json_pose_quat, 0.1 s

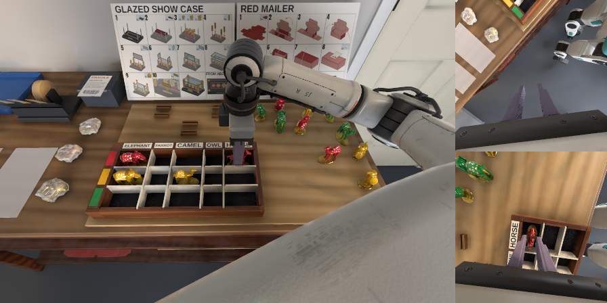R 429 -197 65, 0 0 -100, -91 41 0, 24. L 329 381 241, 0 0 -100, -88 -48 0, 32. Base. Head -25 53. Camera 138 -32 519, 55 -26 -80, -42 -91 0
{"right": {"position": [0.429, -0.197, 0.065], "rotation": [0.001, -0.544, 0.839, 0.001], "gripper": 0.024}, "left": {"position": [0.329, 0.381, 0.241], "rotation": [0.001, -0.859, 0.512, 0.000], "gripper": 0.032}, "base": [0.000, 0.000, 0.000], "head": [-0.438, 0.919]}

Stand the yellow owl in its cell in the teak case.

{"right": {"position": [0.424, -0.211, 0.093], "rotation": [0.001, -0.562, 0.827, 0.001]}, "head": [-0.435, 0.919]}
